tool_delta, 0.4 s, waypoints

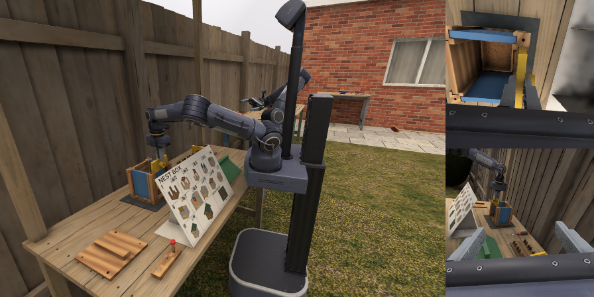R 171 237 1494, -82 7 -56, -55 -35 76, 110. L -314 419 970, 0 100 1, 92 0 -40, 11. Base. Camera 641, 0 35 94, 100 0 0

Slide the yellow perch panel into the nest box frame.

R500500500500500500500 L500501582500500500490 B500500500
